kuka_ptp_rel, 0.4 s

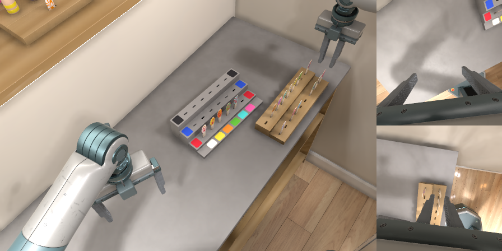R joints 54 51 -61 80 69 -86 -88, 638 -447 129, 0 1 -100, -93 -38 0, 28. L joints 46 56 -52 125 70 -102 59, 471 314 213, 0 0 -100, 0 -100 0, 128. Torso joints 845. Base. Camera 123 288 952, 53 -21 -82, -47 -88 -8

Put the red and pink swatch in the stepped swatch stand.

R: PTP_REL {A1 -2.30, A2 -1.59, A3 -0.55, A4 -3.25, A5 -1.40, A6 3.44, A7 -1.41}
